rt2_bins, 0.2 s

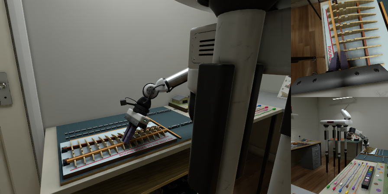R 539 119 66, -2 54 -84, 100 4 0, 7. Base. Camera -5 346 388, 84 -49 -24, -51 -86 0

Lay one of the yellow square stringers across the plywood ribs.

0 127 129 126 128 128 128 254 128 128 128
